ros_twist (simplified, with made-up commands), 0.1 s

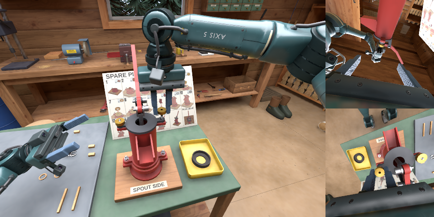R 459 -84 266, 0 -1 -100, 4 100 -1, 25. L 458 149 226, 0 -91 41, 100 0 0, 104. Base. Head -11 34. Camera 116 -17 508, 81 -16 -57, -20 -98 0

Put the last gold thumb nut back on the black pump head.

right_twist: {linear: {x: 0.000, y: 0.000, z: -0.021}, angular: {x: 0.00, y: 0.00, z: 0.00}}
right_gripper: {position: 0.018}
left_twist: {linear: {x: 0.000, y: 0.000, z: 0.000}, angular: {x: 0.00, y: 0.00, z: 0.00}}
left_gripper: {position: 0.104}
cmd_vel: {linear: {x: 0.000, y: 0.000}, angular: {z: 0.00}}
head: {pan: 0.00, tilt: 0.00}
